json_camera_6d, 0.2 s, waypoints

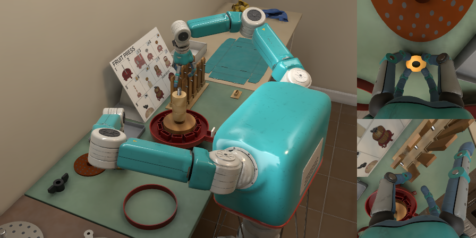R 26 -196 1625, 8 68 73, 92 24 -32, 32, tips 0 -22 123, 92 0 112, 0 23 123, -96 0 108. L -222 168 1417, 0 81 59, -70 -42 58, 33, tips 0 22 123, 24 0 122, 0 -24 123, -23 0 123. Base. Camera 1760, 0 -81 -59
{"right": {"position": [0.026, -0.196, 1.625], "rotation": [0.391, -0.696, 0.602, 0.917, 0.237, -0.322], "gripper": 0.032, "thumb": [0.000, -0.022, 0.123], "index": [0.092, 0.000, 0.112], "middle": [0.000, 0.023, 0.123], "ring": [-0.096, 0.000, 0.108]}, "left": {"position": [-0.222, 0.168, 1.417], "rotation": [-0.717, 0.410, -0.564, -0.697, -0.420, 0.581], "gripper": 0.033, "thumb": [0.000, 0.022, 0.123], "index": [0.024, 0.000, 0.122], "middle": [0.000, -0.024, 0.123], "ring": [-0.023, 0.000, 0.123]}, "base": [0.000, 0.000, 0.000]}

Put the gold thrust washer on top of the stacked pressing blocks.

{"right": {"position": [0.026, -0.197, 1.625], "rotation": [0.392, -0.696, 0.602, 0.917, 0.237, -0.322], "gripper": 0.032, "thumb": [0.000, -0.023, 0.123], "index": [0.096, 0.000, 0.108], "middle": [0.000, 0.023, 0.124], "ring": [-0.096, 0.000, 0.108]}, "left": {"position": [-0.219, 0.142, 1.401], "rotation": [-0.714, 0.412, -0.566, -0.700, -0.420, 0.577], "gripper": 0.018, "thumb": [0.000, 0.001, 0.111], "index": [-0.007, 0.000, 0.104], "middle": [0.000, 0.007, 0.104], "ring": [0.007, 0.000, 0.104]}, "base": [0.000, 0.000, 0.000]}
